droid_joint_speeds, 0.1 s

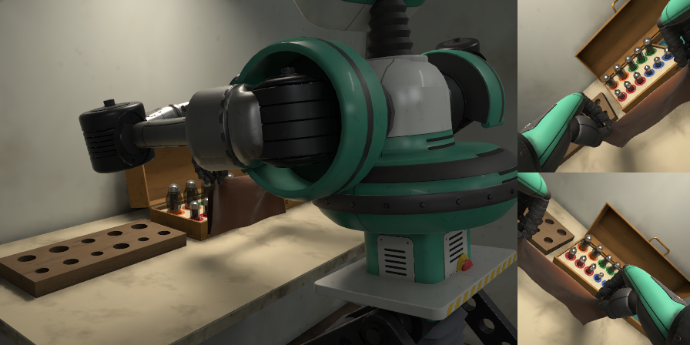R joints -32 112 35 121 75 -45 46, 504 -250 952, 0 3 -100, 98 19 1, 0, tips 15 38 125, 22 50 126, 4 50 125, -13 47 122, -28 49 109. L joints 88 18 -79 106 45 -96 80, 488 -54 956, 1 1 -100, -100 2 -1, 0, tips 17 -39 124, 22 -52 126, 5 -49 124, -13 -47 121, -28 -49 110. Torso joints 226. Base. Camera -328 686 1209, 67 -72 -21, -73 -69 2

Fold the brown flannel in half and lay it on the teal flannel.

[-0.03, 0.01, 0.00, -0.04, 0.02, 0.03, -0.03, 1.00, 0.000, 0.000, 0.000, 0.000, 0.000, 0.000, 0.000, 0.000, 0.000, 0.000, 0.000, 0.000, 0.000, 0.000, 0.000, 0.00, -0.02, -0.01, -0.05, 0.00, 0.02, -0.02, 1.00, 0.000, 0.000, 0.000, 0.000, 0.000, 0.000, 0.000, 0.000, 0.000, 0.000, 0.000, 0.000, 0.000, 0.000, 0.000, 0.000, 0.084, -0.289, 0.00]
